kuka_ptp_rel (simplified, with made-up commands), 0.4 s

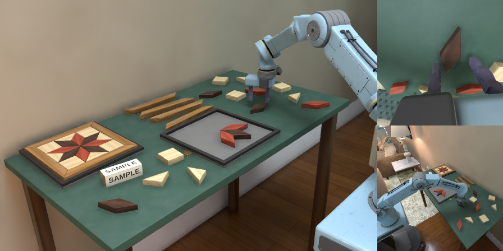R joints 24 56 3 65 -22 70 -151, 664 -254 46, 0 0 -100, 94 34 0, 52. Torso joints 462. Base. Camera -181 957 659, 65 -62 -44, -70 -71 -4

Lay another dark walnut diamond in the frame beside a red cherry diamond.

PTP_REL {A1 0.09, A2 1.05, A3 0.12, A4 0.31, A5 0.36, A6 -1.65, A7 0.63}
